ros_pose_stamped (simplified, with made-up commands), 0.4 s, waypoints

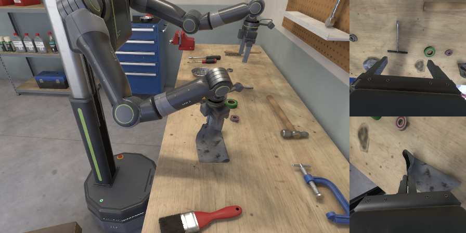R 525 -276 79, -2 37 -93, 58 -75 -31, 3. L 680 102 202, -9 0 -100, 0 -100 0, 110. Camera 462 -931 543, -9 82 -57, 99 10 0
right_pose: {position: {x: 0.5253, y: -0.2762, z: 0.0788}, orientation: {x: -0.935, y: -0.301, z: -0.049, w: 0.183}}
right_gripper: {position: 0.0025}
left_pose: {position: {x: 0.6796, y: 0.1020, z: 0.2025}, orientation: {x: -0.999, y: 0.000, z: 0.045, w: 0.002}}
left_gripper: {position: 0.1100}

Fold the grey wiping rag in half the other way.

right_pose: {position: {x: 0.5358, y: -0.3086, z: 0.0825}, orientation: {x: -0.958, y: -0.177, z: -0.004, w: 0.224}}
right_gripper: {position: 0.0020}
left_pose: {position: {x: 0.6797, y: 0.1019, z: 0.2022}, orientation: {x: -0.999, y: 0.000, z: 0.045, w: 0.002}}
